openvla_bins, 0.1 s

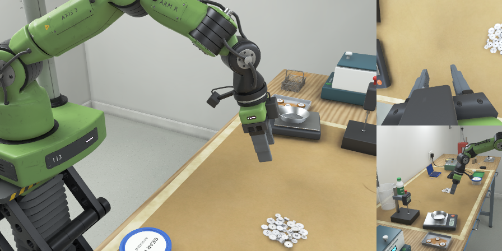R 172 49 799, 32 84 45, -26 53 -81, 53. Camera 475, 0 -90 -44

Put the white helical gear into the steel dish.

128 133 119 126 119 118 129
